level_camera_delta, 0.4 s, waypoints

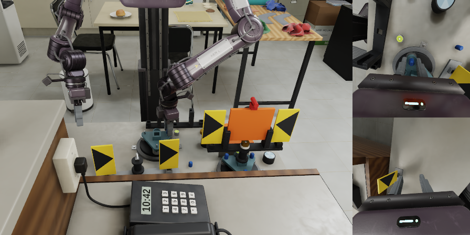R -326 592 795, 3 94 -34, -40 32 86, 44. L -12 700 887, 0 100 0, 33 0 -94, 26. Base. Camera 764, 2 58 81, 100 -3 0

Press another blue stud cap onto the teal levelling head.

R500500500 L499501500500500500500 B500500500
